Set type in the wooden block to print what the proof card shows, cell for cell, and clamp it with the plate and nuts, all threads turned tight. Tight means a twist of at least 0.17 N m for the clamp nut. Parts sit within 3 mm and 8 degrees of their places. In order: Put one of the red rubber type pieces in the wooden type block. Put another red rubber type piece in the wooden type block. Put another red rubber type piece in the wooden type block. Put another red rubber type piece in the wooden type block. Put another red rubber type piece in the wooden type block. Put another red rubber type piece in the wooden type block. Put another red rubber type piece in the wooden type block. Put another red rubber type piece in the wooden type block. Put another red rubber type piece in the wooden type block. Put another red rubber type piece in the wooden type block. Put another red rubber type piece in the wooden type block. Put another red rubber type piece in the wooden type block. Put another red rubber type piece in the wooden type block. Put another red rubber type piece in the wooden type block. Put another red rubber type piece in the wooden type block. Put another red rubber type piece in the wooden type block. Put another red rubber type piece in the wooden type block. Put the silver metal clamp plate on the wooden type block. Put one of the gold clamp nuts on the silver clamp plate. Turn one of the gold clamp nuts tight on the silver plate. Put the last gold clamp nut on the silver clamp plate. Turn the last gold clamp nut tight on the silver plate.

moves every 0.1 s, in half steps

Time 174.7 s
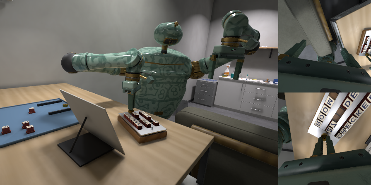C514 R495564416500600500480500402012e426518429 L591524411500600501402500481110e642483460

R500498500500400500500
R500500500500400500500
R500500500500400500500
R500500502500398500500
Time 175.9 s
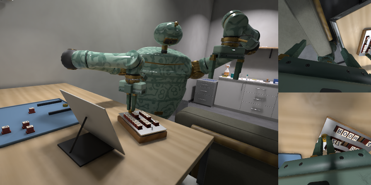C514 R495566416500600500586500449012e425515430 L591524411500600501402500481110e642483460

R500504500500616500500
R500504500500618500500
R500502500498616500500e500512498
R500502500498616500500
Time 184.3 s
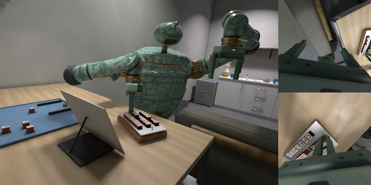C514 R495566416500600500510500599012e428532427 L591524411500600501402500481110e642484460

R500506502500616498500
R500506500500618498500
R500506500500610500500
R502506502500570500500
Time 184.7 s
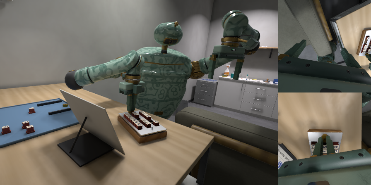C514 R495566416500600500577500564012e430537427 L591524411500600501402500481110e642483460

R502506502500528500500
hold
hold
R502498502
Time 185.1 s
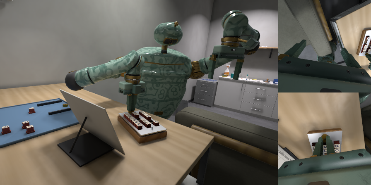C514 R495566416500600500580501560012e430538427 L591524411500600501402500481110e642484460

R502492502500494498500
R500490500500456500500
R498494500500412500500
R500498500500390500500
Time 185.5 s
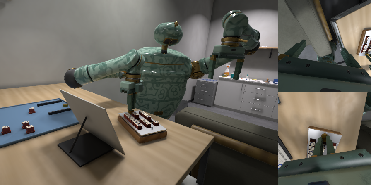C514 R495565416500600500549500587012e429535427 L591524411500600501402500481110e642483460

R500498502500386500500
R500498502498386500500
R500498502498386500500
R500500500500386500500
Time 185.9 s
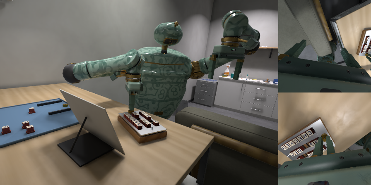C514 R495565416500600500468500595012e428530427 L591524411500600501402500481110e642483460

R500500500500386500500
R500498500500386500500
R500498502500384500500
R500498502500386500500
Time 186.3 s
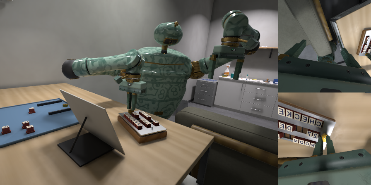C514 R495565416500600501408500540012e427525428 L591524411500600501402500481110e642483460

R500500500498386500500
R498500500498386500500
R498498502500386502500
R500498502500386502500
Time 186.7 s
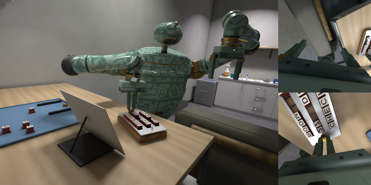C514 R495565416500600500409500458012e426521429 L591524411500600501402500481110e642483460

R500498500500386500500
R500500500500386500500
R500500502500386500500
R500498502500386500500
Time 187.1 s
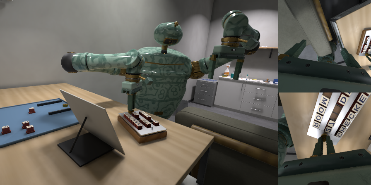C514 R495565416500600500470500405012e426518429 L591524411500600501402500481110e642483460

R500498500500386500500
R500498500500386500500
R500500502500386500500
R500500502500386502500
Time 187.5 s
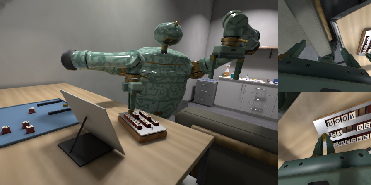C514 R495565416500600500550500413012e425515430 L591524411500600501402500481110e642483460

R500498500500384502500
R500498500502386502500
R500498500502386500500
R498500502500384500500
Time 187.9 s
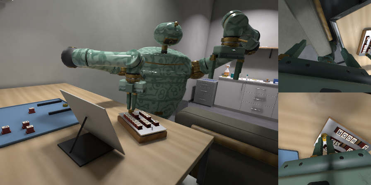C514 R496565416500600500598500479012e426512430 L591524411500600501402500481110e642483460

R498500502500392500500
R500508502500432500500
R502514500500482500500
R500512500500542500500
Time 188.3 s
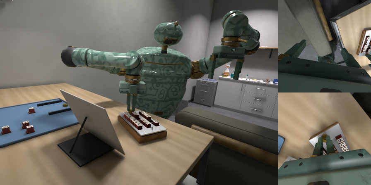C514 R495566416500600500599500515012e425511430 L591524411500600501402500481110e642483460

R500506500500590500500
R500506500500612500500
R500506500500618500500
R500506500498618500500
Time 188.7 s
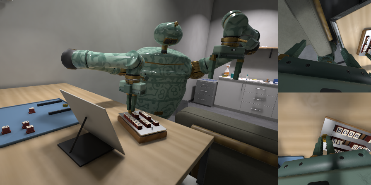C514 R495566417500600500581500441012e425514430 L591524411500600501402500481110e642484460

R500506500498618500500e500512498
R500506498500616500500
R500506498500616498500
R500506498498618500500
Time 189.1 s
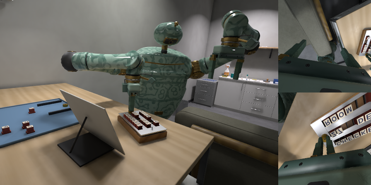C514 R495566417500600500511500401012e425517430 L591524411500600501402500481110e642483460

R500506498498618500500
R500506500500618500500
R500506500500618500500
R500506498498618500500
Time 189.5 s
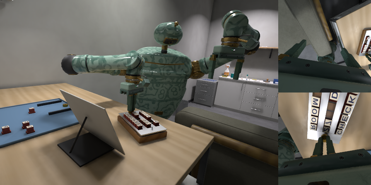C514 R495566417500600500433500426012e426520429 L591524411500600501402500481110e642483460

R500506500498616500500
R500506500500618500500
R500506500500618500500e500514498
R500506500500618500500
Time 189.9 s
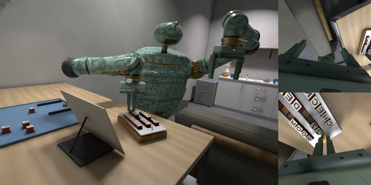C514 R496566417500600500400500500012e426524428 L591524411500600501402500481110e642484460

R500506500500618500500
R500506500500618500500
R500506500500616500500
R500506500500616500500
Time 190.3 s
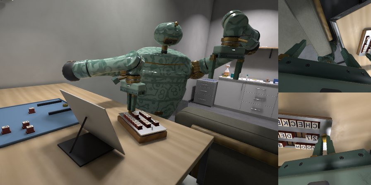C514 R495566416500600500433500574012e427527428 L591524411500600501402500481110e642484460

R500506500500618500500
R500506500500618500500
R500506500500616500500
R500506500500618500500
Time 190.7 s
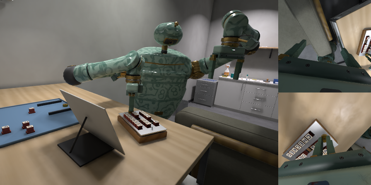C514 R495566416500600500510500600012e428532427 L591524411500600501402500481110e642484460

R500506500500618498500
R500506500500618498500
R500506502500608500500
R500506502500570500500
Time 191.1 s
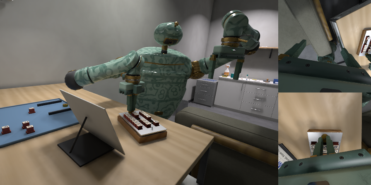C514 R495566416500600500577501564012e430537427 L591524411500600501402500481110e642484460

hold
hold
R502506502502502500500
hold
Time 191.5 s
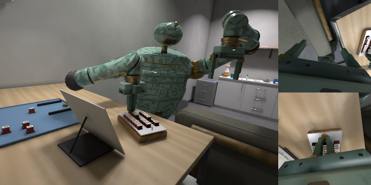C514 R495566416500600500580500560012e430538427 L591524411500600501402500481110e642484460

R500506502500502500500
R500504502
R500498502
R500492502500494500500
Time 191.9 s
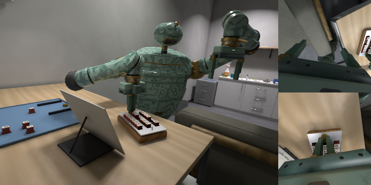C514 R495566416500600500580500560012e430538427 L591524411500600501402500481110e642484460

R500490502500454500500
R500494502500412500500
R500498500500390500500
R500498500500386500500
